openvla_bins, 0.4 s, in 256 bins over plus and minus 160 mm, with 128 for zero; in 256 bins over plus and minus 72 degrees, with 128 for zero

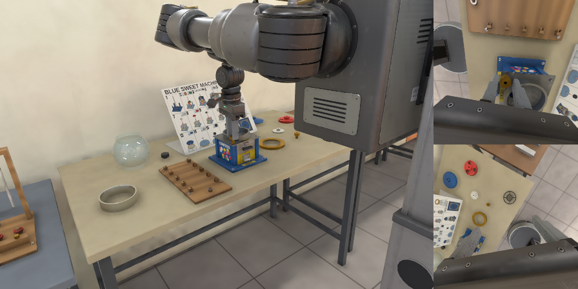R 480 -352 1092, 3 83 55, 96 12 -23, 110. L 57 -35 1040, 6 92 38, -42 -32 85, 29. Base. Camera 497, -7 -92 -37

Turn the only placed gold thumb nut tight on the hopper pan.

128 128 128 128 128 128 255 128 128 128 123 57 99 68 128 128 128
